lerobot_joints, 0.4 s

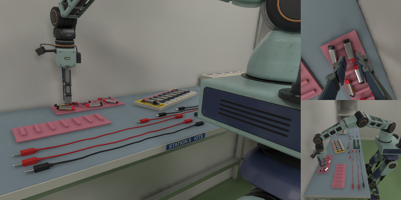R joints -34 68 -26 55 26 59 111, 664 246 51, 7 -1 -100, 98 -18 7, 26. Torso joints 398. Base. Camera -188 500 284, 77 -58 -27, -60 -80 4
{"j1.pos": -33.5, "j2.pos": 67.6, "j3.pos": -26.2, "j4.pos": 54.6, "j5.pos": 25.9, "j6.pos": 59.0, "j7.pos": 110.9, "grip.pos": 19, "t1.pos": 398.4, "forward.pos": 0.0, "left.pos": 0.0, "turn_left.pos": 0.0}

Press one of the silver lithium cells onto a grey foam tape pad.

{"j1.pos": -33.1, "j2.pos": 68.9, "j3.pos": -25.8, "j4.pos": 54.2, "j5.pos": 26.1, "j6.pos": 58.0, "j7.pos": 110.7, "grip.pos": 19, "t1.pos": 398.4, "forward.pos": -0.1, "left.pos": 0.0, "turn_left.pos": 0.0}
